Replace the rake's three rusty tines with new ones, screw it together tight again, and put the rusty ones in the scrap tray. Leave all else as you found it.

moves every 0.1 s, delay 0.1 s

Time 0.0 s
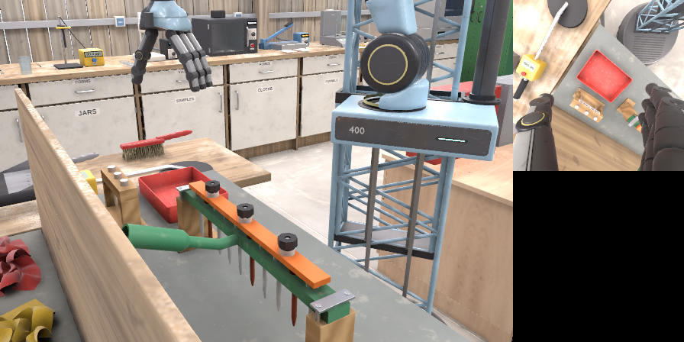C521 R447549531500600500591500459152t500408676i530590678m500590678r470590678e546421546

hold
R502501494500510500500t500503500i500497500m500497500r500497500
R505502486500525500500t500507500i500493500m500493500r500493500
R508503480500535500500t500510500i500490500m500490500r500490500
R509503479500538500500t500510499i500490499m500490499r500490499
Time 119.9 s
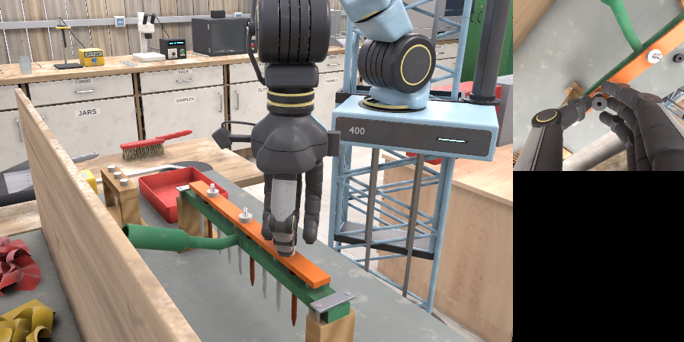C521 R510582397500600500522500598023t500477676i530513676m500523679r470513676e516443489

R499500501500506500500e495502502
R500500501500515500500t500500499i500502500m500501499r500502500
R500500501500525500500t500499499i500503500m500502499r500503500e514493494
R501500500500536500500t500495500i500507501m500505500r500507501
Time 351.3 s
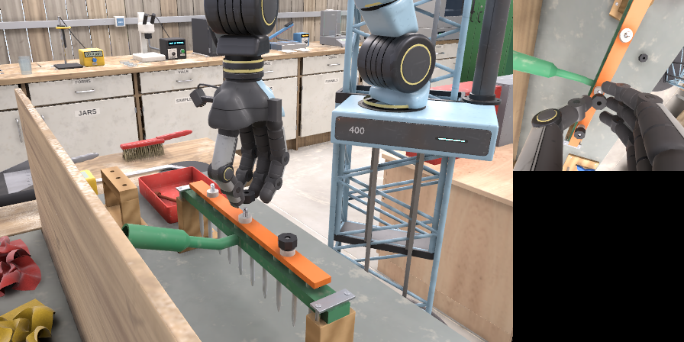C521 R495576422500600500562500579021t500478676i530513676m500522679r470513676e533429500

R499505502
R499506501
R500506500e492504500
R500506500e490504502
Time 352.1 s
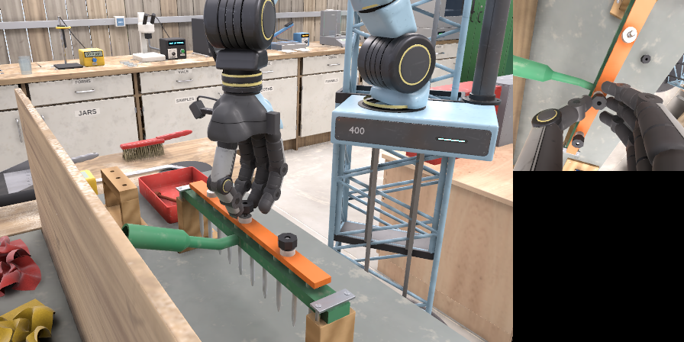C521 R494580423500600500562500579021t500478676i530513676m500522679r470513676e528432500

R500500500
hold
hold
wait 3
R500500501500513500500
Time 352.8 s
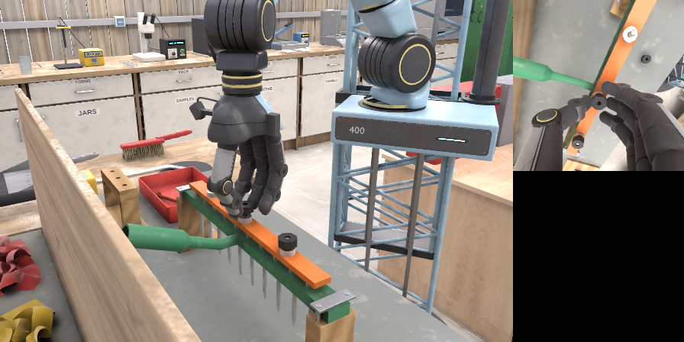C521 R494581423500600500562500579021t500477676i530513676m500522678r470513676e528432500

R500500501500528500500
R500500500500539500500t500510497m500487496
R501500501500545500500
R501500500500548500500
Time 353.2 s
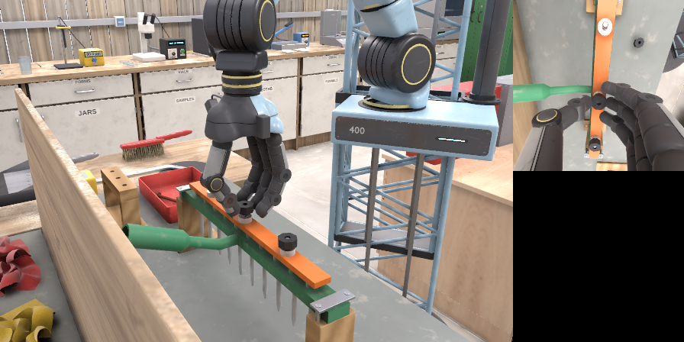C521 R494581423501600500589500546021t500477676i530513676m500522678r470513676e531431498

R501500500500549500500
R501500500500548500500
R501500500500548500500
R502500500500548500500
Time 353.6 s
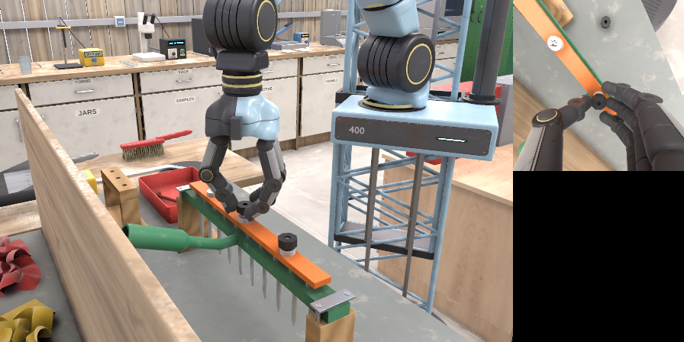C521 R494581423500600500598500478021t500477676i530513676m500522678r470513676e536430494

R502500499500548500500
R502500499500548500500
R502500499500549500500
R502500499500549500500
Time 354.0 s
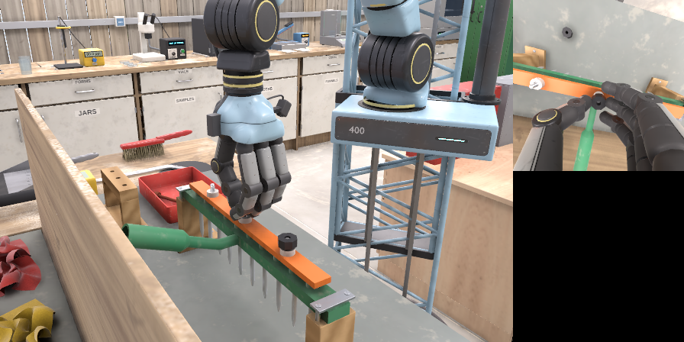C521 R495581423500600500560500420021t500477676i530513676m500521678r470513676e542429490

R501500498500548499500
R501500498500548499500
R501500498500548500500
R502500498500548500500
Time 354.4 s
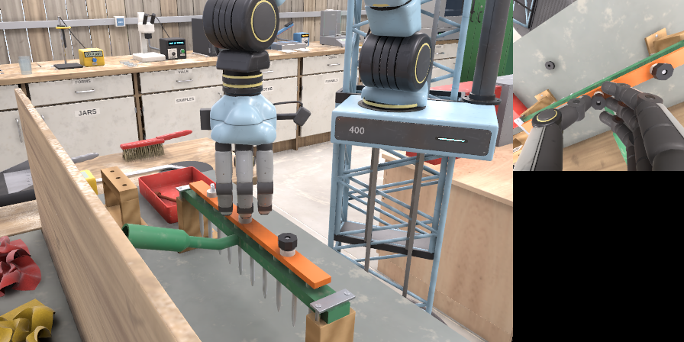C521 R495581423500600500493500400021t500477677i530513676m500521678r470513676e546429486

R501500498500548500500
R501501498500548500500
R501500498500548500500
R501500498500548500500
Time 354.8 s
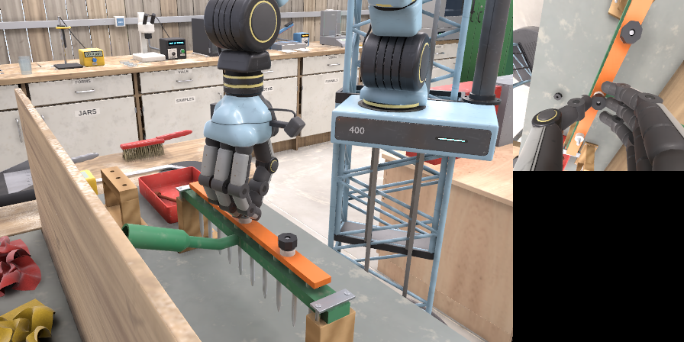C521 R495581423500600500430500428021t500477676i530513676m500522678r470513676e551429482

R500501498500548500500
R500500498500548500500
R501500498500548500500e515503486
R500500498500548500500
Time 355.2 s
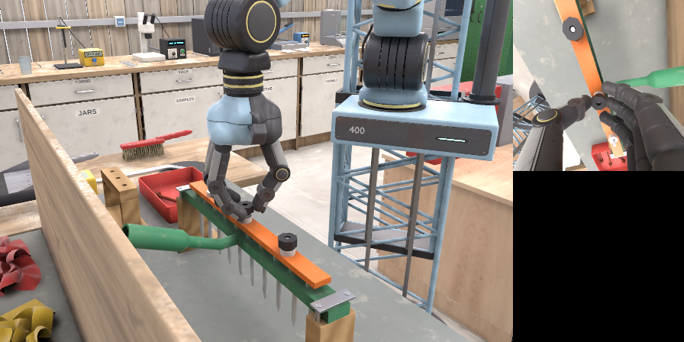C521 R495581423500600500400500490021t500477676i530513676m500522678r470513676e556430478

R500500498500548500500
R500501499500548500500
R500501499500549500500
R500500499500550500500
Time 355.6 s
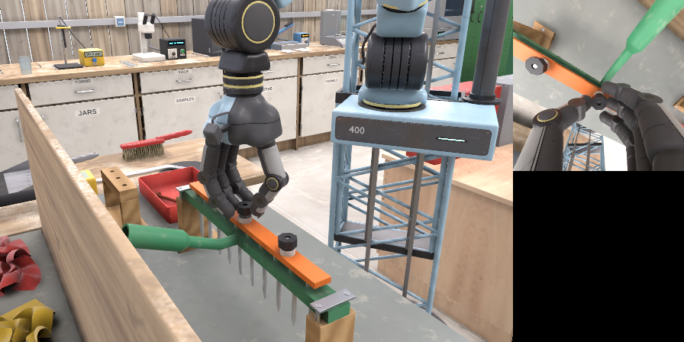C521 R495581423500600500418500557021t500478676i530513676m500523679r470513676e562431472

R500500499500550500500
R500501499500550500500
R501501499500551500500
R501501500500551500500
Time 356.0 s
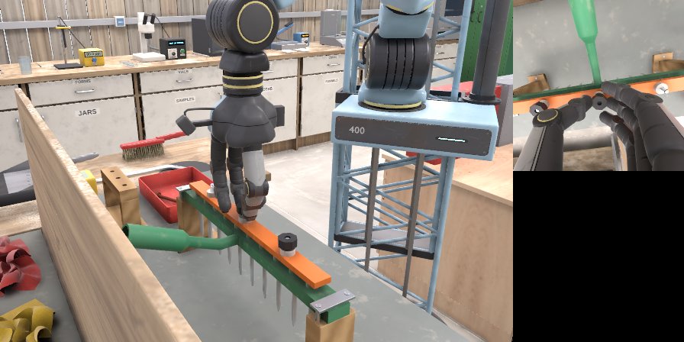C521 R494581423500600500477500597022t500478676i530513676m500523679r470513676e568433467

R501501500500550500500
R501501500500550500500
R502501500500548500500
R502501499500532500500
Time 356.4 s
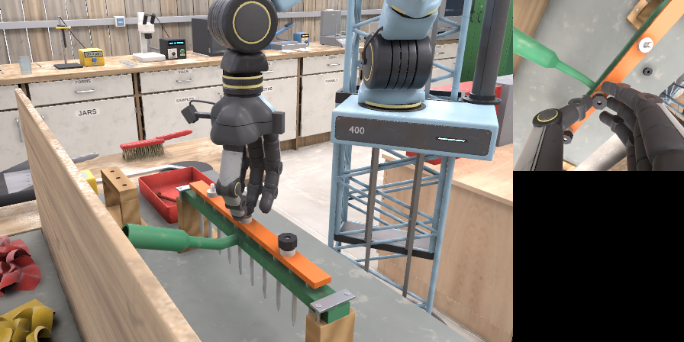C521 R494581423500600500548500588021t500478676i530513676m500523679r470513676e575437460

R502500499500513499500
hold
hold
R500500500500500500500
